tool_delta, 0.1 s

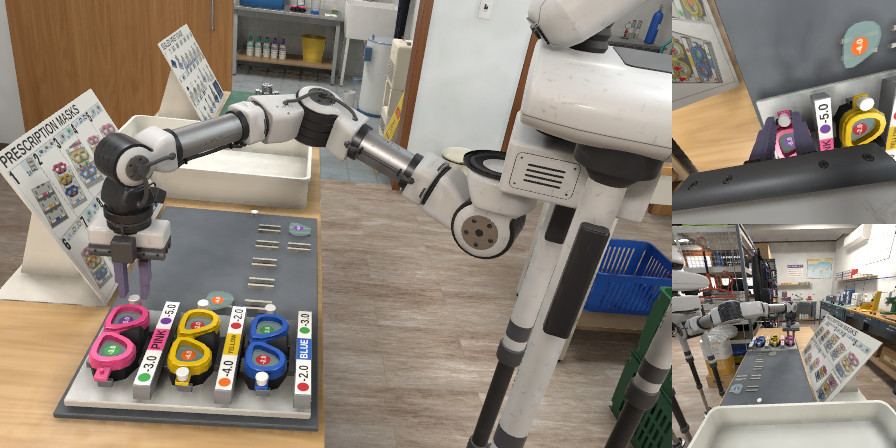R -267 540 740, 0 100 0, 100 0 3, 23. Base. Camera 619, 5 46 89, 99 -11 0

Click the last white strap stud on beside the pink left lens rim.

R531512484 B500500500
